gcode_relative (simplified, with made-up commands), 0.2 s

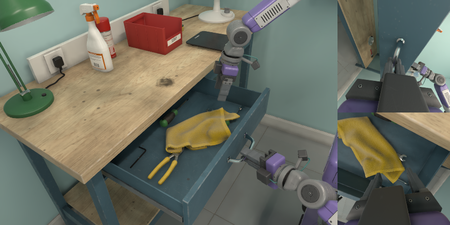R 540 13 126, 18 12 -98, 57 -82 0, 70. L 358 192 51, 92 -34 -19, 20 -1 98, 11. Camera 183 774 672, 50 -62 -60, -81 -58 -8

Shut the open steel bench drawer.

T1 G91 G1 X-5.8 Y0.2 Z43.4
T2 G91 G1 X0.0 Y0.0 Z0.0 A0.0 B0.0 C0.0 S0.0
